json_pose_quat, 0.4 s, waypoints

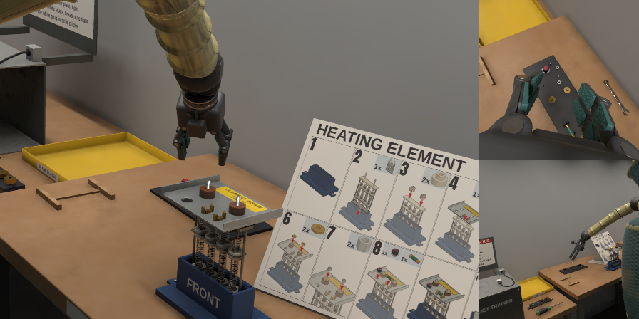R 879 31 133, 35 44 -83, 78 -62 0, 66. Camera 169 -1254 646, 49 80 -34, 86 -50 9
{"arm": {"position": [0.879, 0.031, 0.133], "rotation": [0.129, -0.861, -0.415, -0.262], "gripper": 0.066}}

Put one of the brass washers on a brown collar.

{"arm": {"position": [0.880, 0.031, 0.105], "gripper": 0.035}}
